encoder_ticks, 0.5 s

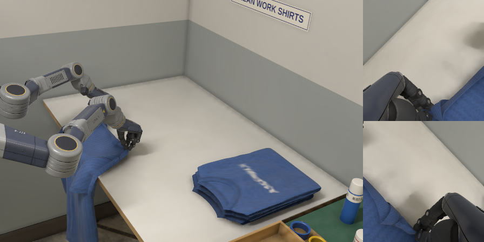R joints 21 74 -82 64 51 -58 35, 660 -77 841, 0 0 -100, 98 22 0, 0, tips 15 41 125, 24 50 126, 6 51 125, -10 43 56, -22 42 51. L joints -34 75 84 64 -47 -61 -48, 671 157 841, 1 0 -100, -98 20 -1, 0, tips 14 -39 125, 25 -48 125, 6 -50 126, -10 -43 56, -22 -42 51. Torso joints 510. Base. Camera 48 -1300 1692, 50 72 -47, 84 -54 7
2285,2885,1117,2777,2629,1385,2451,0,15,41,125,24,50,126,6,51,125,-10,43,56,-22,42,51,1660,2899,3005,2778,1518,1350,1497,0,14,-39,125,25,-48,125,6,-50,126,-10,-43,56,-22,-42,51,510,0,0,2048

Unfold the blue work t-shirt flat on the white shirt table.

2283,2885,1118,2771,2631,1387,2447,0,20,81,102,18,30,115,4,32,113,-10,44,56,-21,42,52,1663,2899,3005,2772,1517,1353,1499,0,21,-79,102,17,-29,115,3,-30,113,-11,-43,56,-21,-42,51,510,74,1,2050
